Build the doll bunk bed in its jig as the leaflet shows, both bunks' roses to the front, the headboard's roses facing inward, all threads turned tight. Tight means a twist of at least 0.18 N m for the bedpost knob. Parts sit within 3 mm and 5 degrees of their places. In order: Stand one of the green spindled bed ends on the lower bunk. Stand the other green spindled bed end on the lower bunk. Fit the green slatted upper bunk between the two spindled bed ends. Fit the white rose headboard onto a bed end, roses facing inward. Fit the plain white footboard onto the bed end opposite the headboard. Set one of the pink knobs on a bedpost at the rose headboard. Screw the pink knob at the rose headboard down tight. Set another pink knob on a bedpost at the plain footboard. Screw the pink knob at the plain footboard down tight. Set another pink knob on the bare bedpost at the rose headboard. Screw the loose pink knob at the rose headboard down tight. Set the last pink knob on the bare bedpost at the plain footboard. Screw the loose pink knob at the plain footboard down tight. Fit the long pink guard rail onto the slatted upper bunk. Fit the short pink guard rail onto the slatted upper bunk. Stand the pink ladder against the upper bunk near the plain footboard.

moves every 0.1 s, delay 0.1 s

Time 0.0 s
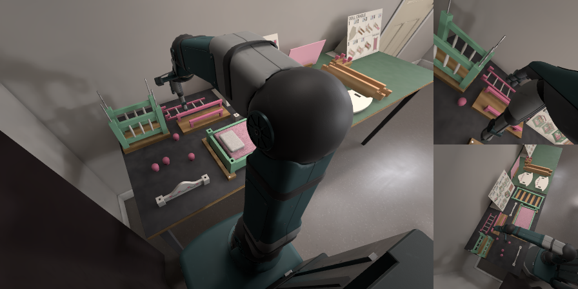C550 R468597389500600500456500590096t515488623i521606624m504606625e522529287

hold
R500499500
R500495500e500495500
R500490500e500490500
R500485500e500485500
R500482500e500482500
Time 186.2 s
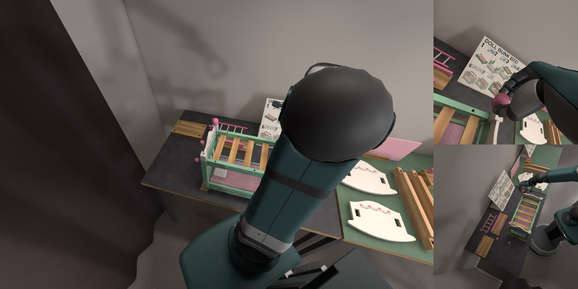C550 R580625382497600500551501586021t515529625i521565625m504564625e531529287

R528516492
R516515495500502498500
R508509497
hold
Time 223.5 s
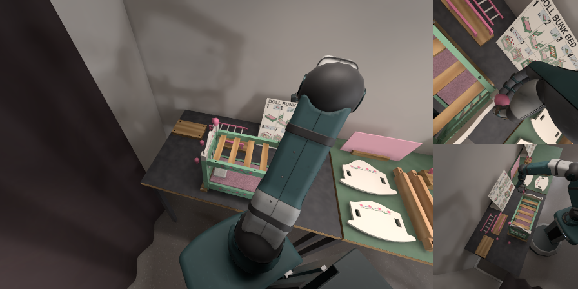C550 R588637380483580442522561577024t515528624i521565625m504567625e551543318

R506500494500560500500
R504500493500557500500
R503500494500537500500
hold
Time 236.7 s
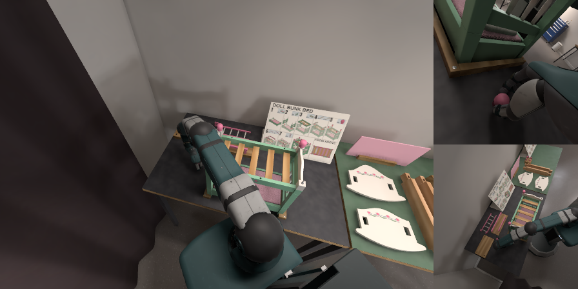C550 R477714394512599503528500404022t515528625i522565626m504565626e490610355

Rt500509498i499495499m500499499
Rt501514497i499493498m500498498
Rt501513497i499492498m500496499
hold
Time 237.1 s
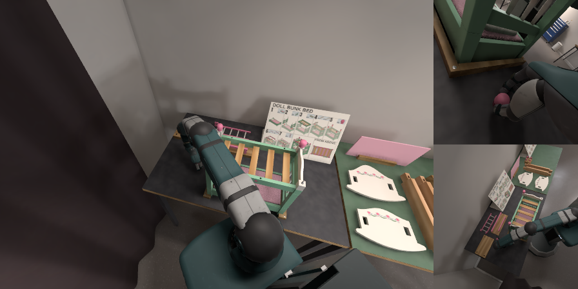C550 R477715394512599503528500404021t515529624i521565626m504565625e490610355

Ri500491498
Rm501495498
hold
hold
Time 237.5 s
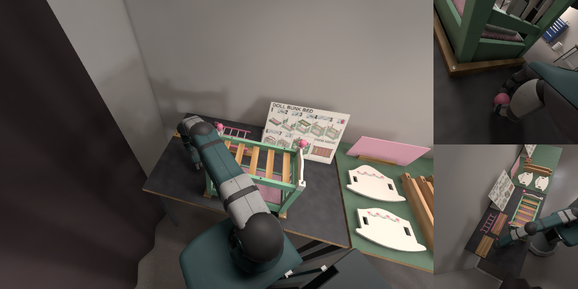C550 R477715394512599503528500404021t515529624i521565626m504564625e490610355

R500492500
R500486500
R500488500
hold
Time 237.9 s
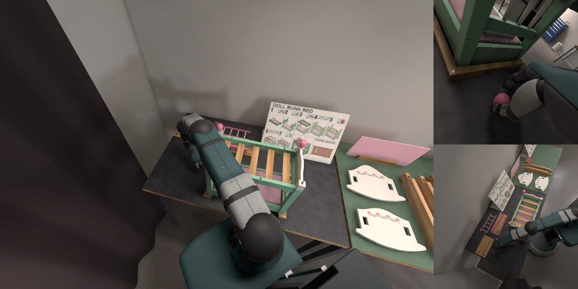C550 R477711394512599504528500404021t515529624i522565626m504564625e490607355

hold
hold
R501485497
R502469492
R502452486501499500500
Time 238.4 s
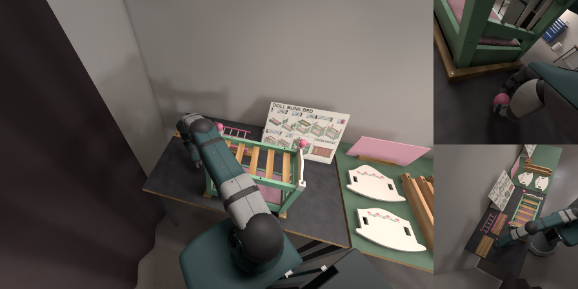C550 R477709394512599503528500404021t515529624i522565626m504564625e490604354

R503445481
R504439478500498500500
R505439476500498501500
R505438475500498501500
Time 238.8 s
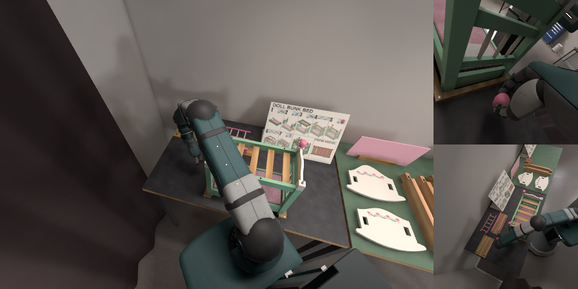C550 R478687387511599505529502404021t515529624i522564626m504564625e491580348

R505438474500498500500
R505439474499497500500
R506439473499497500500
R507439472500498500500
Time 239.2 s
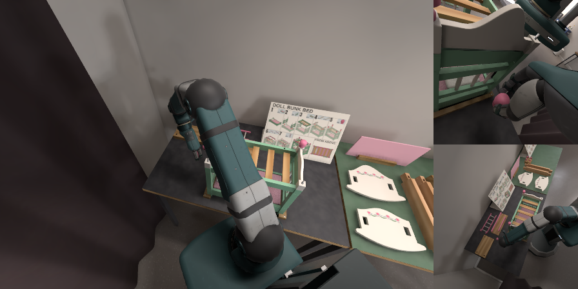C550 R480665377510599507532503405021t515529624i522564626m504564625e496558334

R509441470500498500500
R513446466
R517453463499499499500
R520468464498501498500
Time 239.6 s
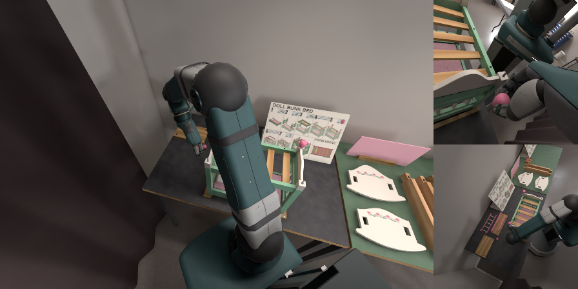C550 R483637363509599508536504407021t515529624i522564626m504564625e504541317

R521484468498503497500
R515500479
R509508489
R504508496499501499500
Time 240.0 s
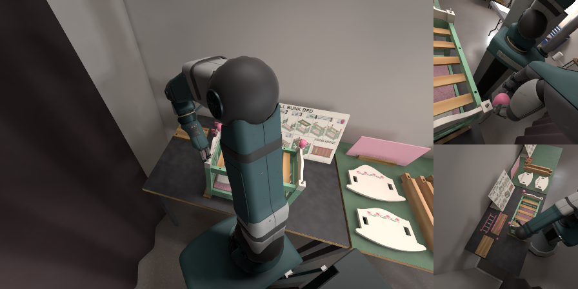C550 R491629350512599507534503406021t515529624i522564626m504564625e511534305

hold
hold
hold
R502502504500501500500
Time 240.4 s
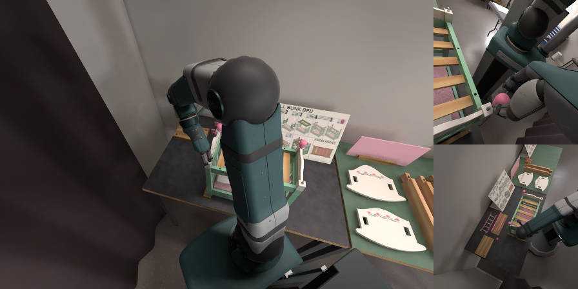C550 R492631349513599506533502406021t515529624i522564626m504564625e511534305

R503503508500502500500
R503503509500502500500
R502502507t502512497i499491497m500496498
R501502503
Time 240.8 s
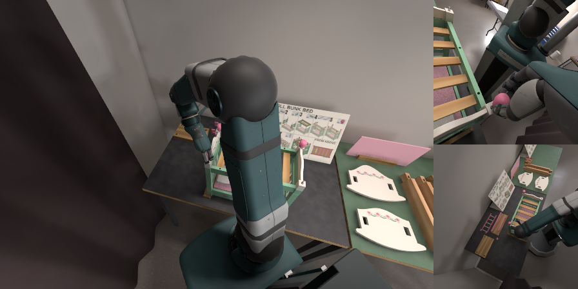C550 R493632351513599506531501405021t515529624i522564626m504564625e511535307

R501502501500500500500
R500503500
R500503500
R500502500
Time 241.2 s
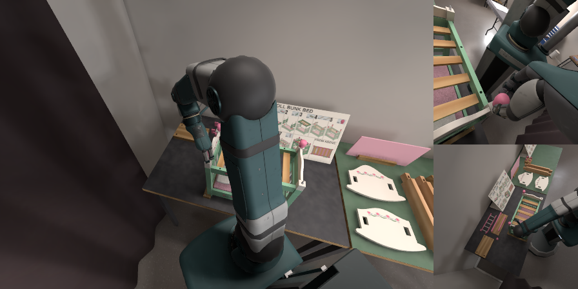C550 R493633352512599505530501405021t516529625i521564625m504564625e510536308

R500502500
R500502500
R500502500
hold
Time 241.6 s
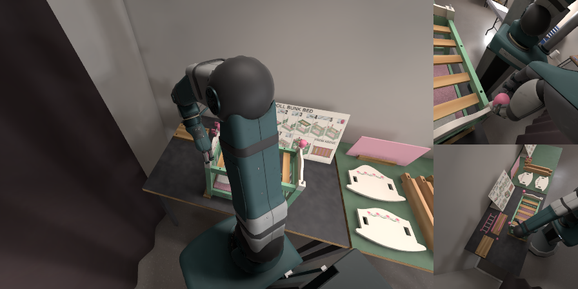C550 R493634352512599505530501405021t516529625i521564625m504564625e510536309

hold
hold
R500501500
R500502500
R500503500
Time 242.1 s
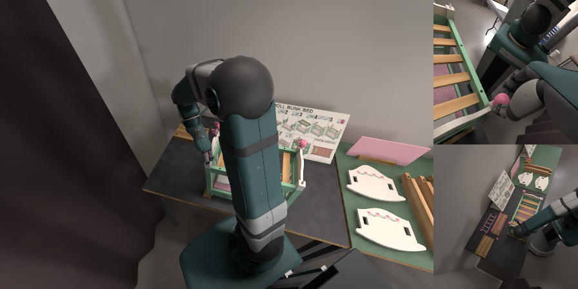C550 R493635352512599505530501405021t516529625i521564625m504564625e510536309

hold
R500501500
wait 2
Rt500506499i500496499m500498500
Rt499500500i500499500m500499500
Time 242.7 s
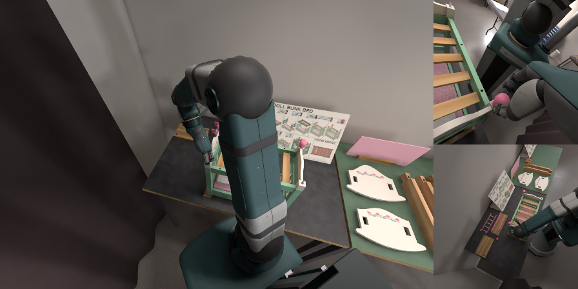C550 R493636352512599505530501405021t516529625i521564625m504564625e510536309

Rt500498500i500502500m500502500
Rt500496500i500504500m500504500
Rt500495500i500506500m500507500
Rm500505500
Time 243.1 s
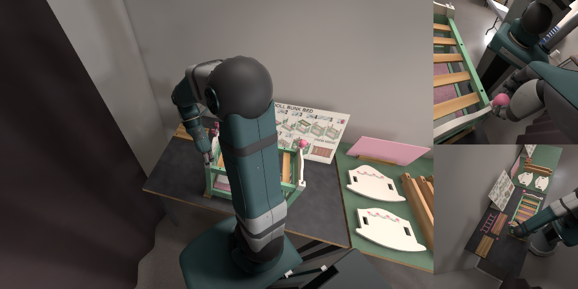C550 R493636352512599505530501405026t515526625i521567626m504566625e510536309

Ri500502500m500502500
hold
hold
hold
R501500499505500503500
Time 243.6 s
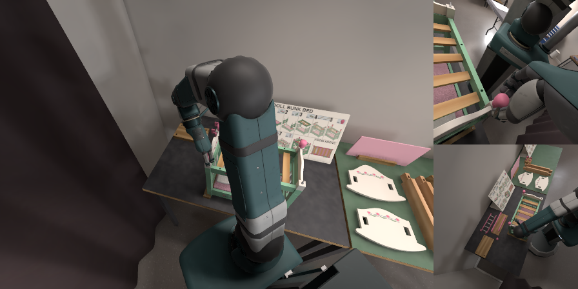C550 R493636352512599505530501405034t515522625i521571626m504571625e510536309

R502500497515499509500t500500499
R503499495523499513500
R503498493525499514500
R502499495526498515500
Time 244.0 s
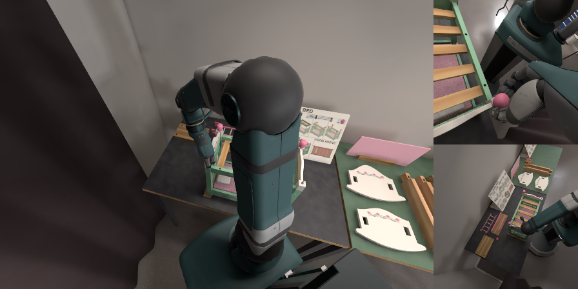C550 R493636352499596528529527408034t515522624i521571626m504571625e515532299

R502500496526498515500
R503500496520498511500
R502499498510499506500
hold
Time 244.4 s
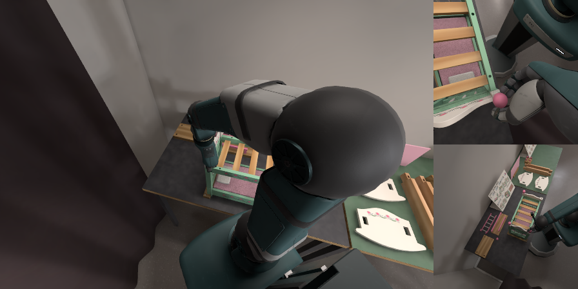C550 R493635351482580557524559423034t515522624i521571626m504571625e526528278

R499500501500500500500
hold
R501501499t500504501i500499500m500495500
R500502501
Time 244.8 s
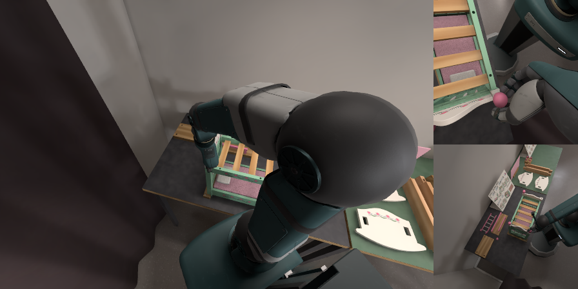C550 R493635351482580557524560424034t515522624i521571626m504571625e528529276

R500503501500502500500t500504500m500495500
R500503500500504500500t500506500m500499500
R499502500500510500500t500506500m500501500
R498501500500519500500t500504499i500497499m500498499
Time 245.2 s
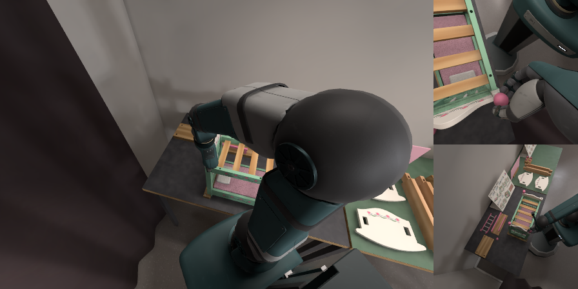C550 R493636351484580558521560423027t515527625i521570626m504567626e527528276

R496500500500532500500t501509497i499493499m500496499
R495500500500547500500t502515495i499490497m500494498
R494500501500557500500t502515495
R494500502500560500500t502516496i500491498m500493498
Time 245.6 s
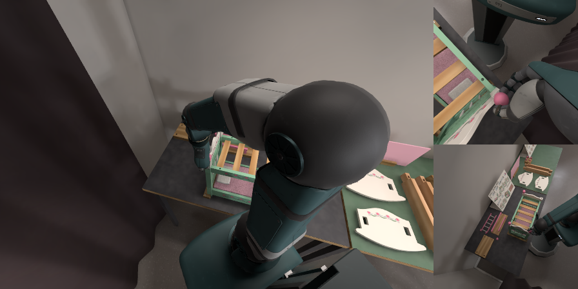C550 R493636351510580559486560421024t515528624i521567625m504566625e525528280

R495500503500561500500
R496500504500561500500
R497500506501561500500
R498500506501561500500
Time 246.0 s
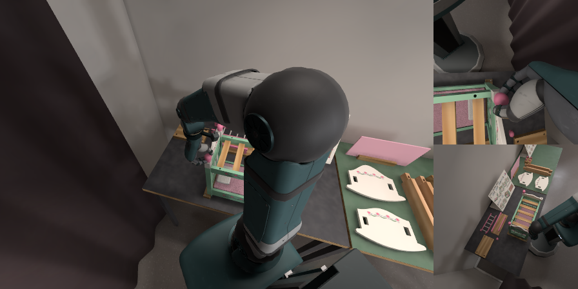C550 R492636352555580524427560467023t515528625i521566625m504566625e521529287

R499500506501561500500
R501500507500561500500
R502500506500561500500
R503500505501560500500
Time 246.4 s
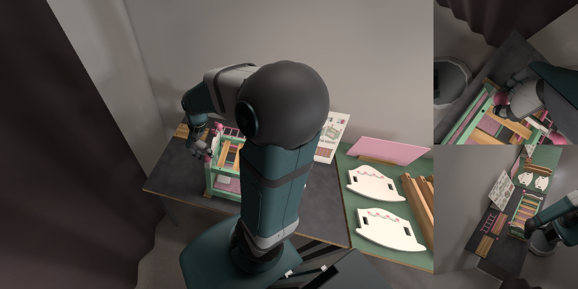C550 R492636352554580472429561536023t515528625i521566625m503565625e519530292

R504500505501560500500
R505500504500561500500
R506500502500561500500
R506500501500561500500
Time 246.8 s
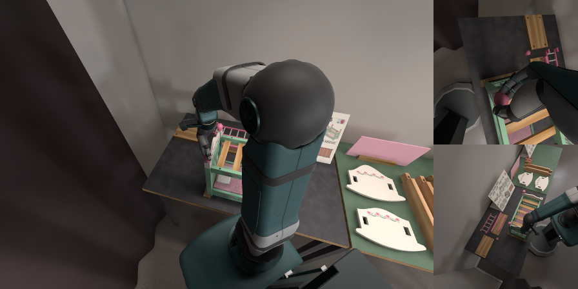C550 R493636353514580441482560578023t514528625i521566625m503565625e521530292

R506500500500561500500
R506501498500561500500
R506500497500561500500
R505500496500561500500
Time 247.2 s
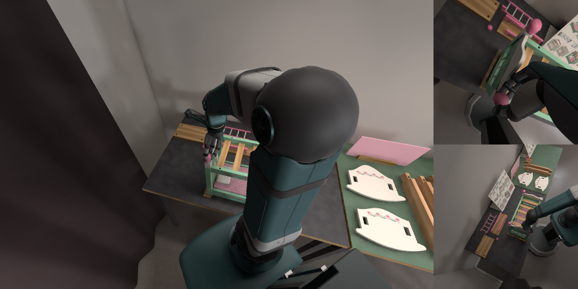C550 R493636353463580452548560564023t515528625i521566625m503565625e523529287

R504500495499561500500
R503500494499560500500
R501500494500560500500
R500500494500561500500
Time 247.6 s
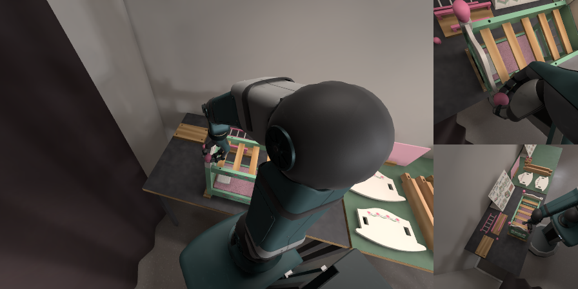C550 R494636352440580498580560503023t514528625i521566625m503565625e526528279

R499500494499560500500
R497500494499561500500
R497500496500548500500
R499500498500524500500
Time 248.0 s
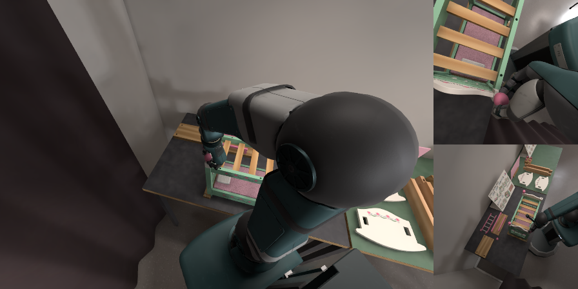C550 R494636352459580544554560442023t514528625i521566625m503565625e528528275

hold
hold
R501499500500497500500t502512496i499494498m501496498
R502498500500493500500t501504499i500498499m500499499
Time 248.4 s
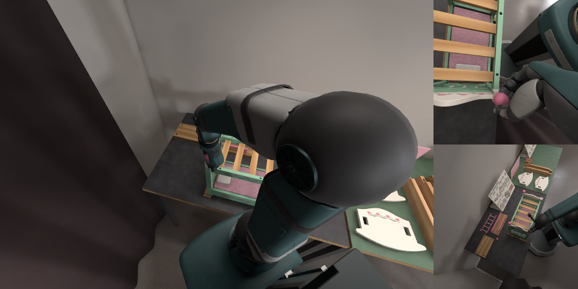C550 R494636351465580549547560435023t514528625i521566625m503565625e528528276

R503497501500482500500t500499500i500501500m500501500
R503497502500469500500t500497500i500503500m500503500
R503497504500456500500t500495500i500504500m500505500
R502499506500446500500t500495500i500504500m500505500
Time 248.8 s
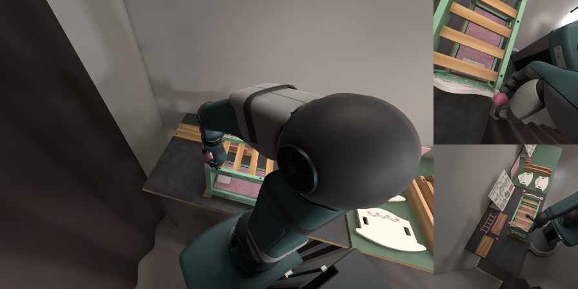C550 R494635352451580535565560454028t514526625i521569625m503568625e528529275

R501500507500441500500t500497500m501502500
R500500507500439500500i500499500
R499500506500440500500t501500500
R497500506500439500500
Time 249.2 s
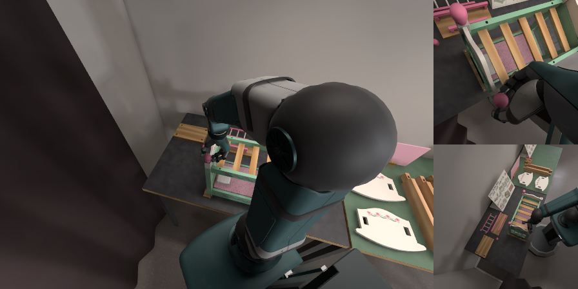C550 R494635352442580486578560518035t514522625i521571625m504571625e526528279

R496500505501440500500
R495500504501440500500t500501500
R494500502500440500500
R494500502500439500500
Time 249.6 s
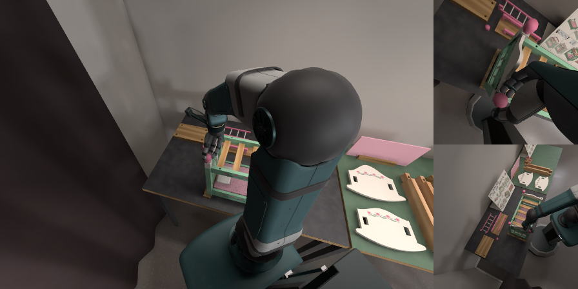C550 R493635353473580446536560571034t515523625i521570625m504571625e524529286

R494500501500440500500
R493500499500440500500
R493501498500440500500
R494500496500439500500
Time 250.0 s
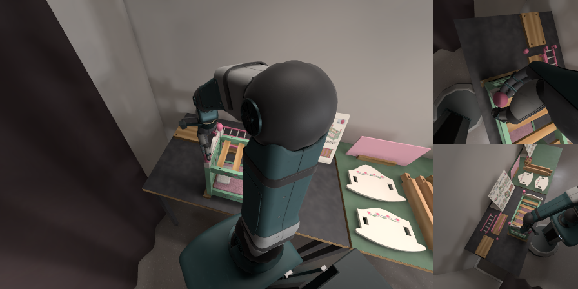C550 R493635353523580444469560573033t515523625i521571625m504571625e521530291

R496499494500440500500
R497500494500440500500
R499500494500440500500
R500500493500440500500
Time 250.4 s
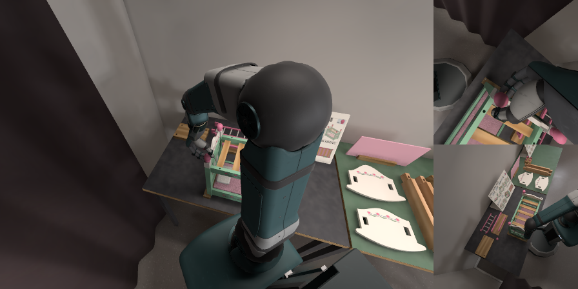C550 R492635352558580483424560523033t515523625i521571625m504571625e520530291

R501500493500440500500
R503500494500440500500
R504500495500440500500
R505500496499440500500
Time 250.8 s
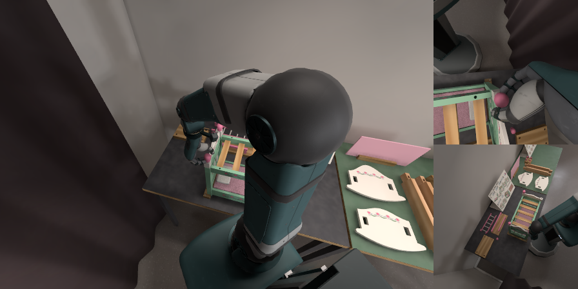C550 R493635351550580533433560457033t515523625i521571625m504571625e522529286

R506500497499440499500
R506500498500440500500
R506500499500441500500
R506500500500444500500
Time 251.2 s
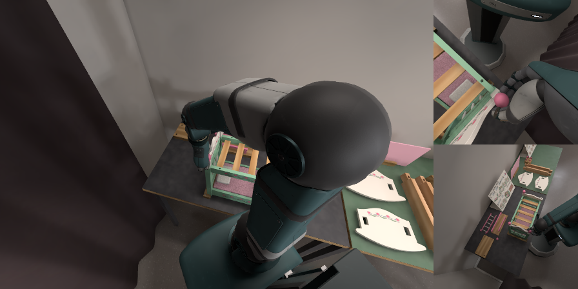C550 R493635351508580560490560421033t515523625i521571625m504571625e526528279

R504500501500464500500
R501499501500486500500
hold
hold
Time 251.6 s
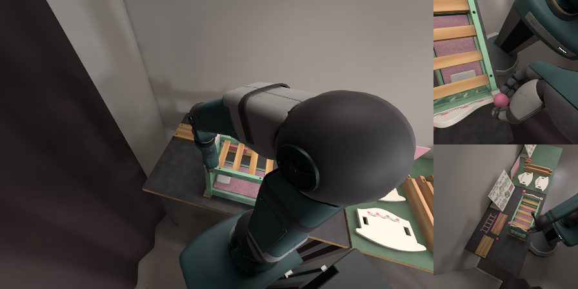C550 R493635351482580558524560424033t515523625i521571625m504571625e527529276

R500502499t500505500i500495500m500495500
R500503499
R500503500500503500500t500505500i500495500m500495500
R499502500500506500500t500500499i499500500m500495500
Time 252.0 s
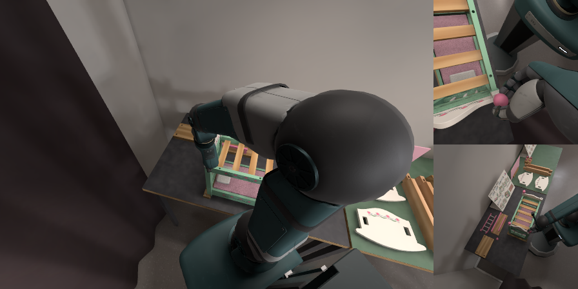C550 R493636351482580558523560424026t515526625i521567625m504567625e527528276

R498502500500514500500t500504499i500498500m500499500
R497501500500525500500t501511498i500494499m500499499
R496500500500540500500t501516496i500491497m500498498
R495500501500553500500t502513497i499493498
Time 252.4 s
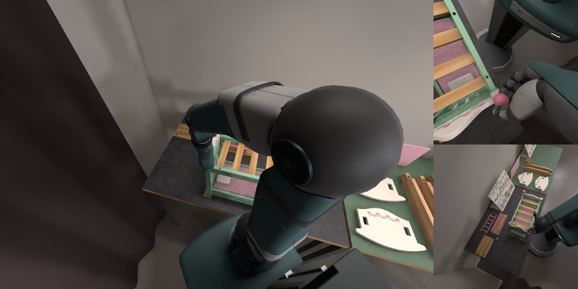C550 R493636351499580560502560420024t514527624i522565626m504566625e527528278

R494500502500559500500t503513497m500496499
R494500503500561500500t503514497i499492498m500495499
R495501504500561500500t503515496i499491497
R496501506500561500500
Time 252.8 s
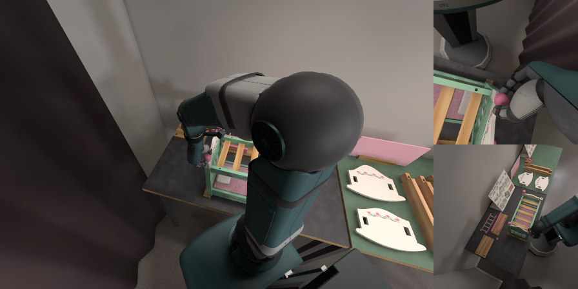C550 R492636351544580540441560446024t514528624i521566625m504566625e523529284

R498500506500560500500m501495498
R500500507501561500500
R501501507501561500500
R503501507500560500500
